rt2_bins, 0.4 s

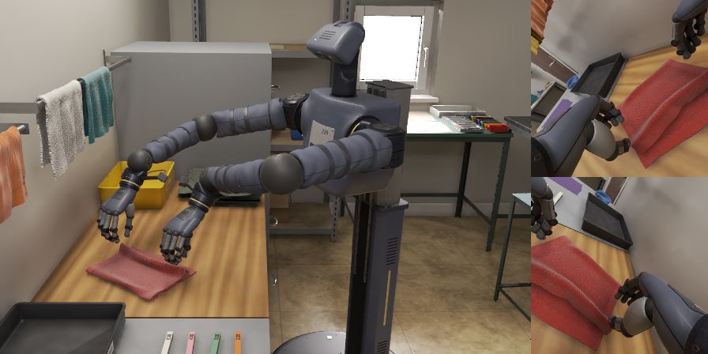R 683 -144 74, 5 4 -100, 79 60 7, 31, tips 15 24 124, 21 70 125, 4 71 125, -13 70 121, -28 72 110. L 569 35 73, 7 3 -100, -93 -37 -7, 31, tips 15 -24 124, 21 -70 125, 4 -70 125, -13 -71 122, -28 -73 109. Base. Camera 883 1256 731, -40 -85 -33, -91 42 1

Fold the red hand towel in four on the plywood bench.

0 128 127 135 128 128 128 140 128 124 128 128 132 128 128 131 128 128 132 128 128 132 128 129 128 134 128 128 128 139 128 132 128 128 124 128 128 124 128 128 124 128 128 124 128 128 128 128
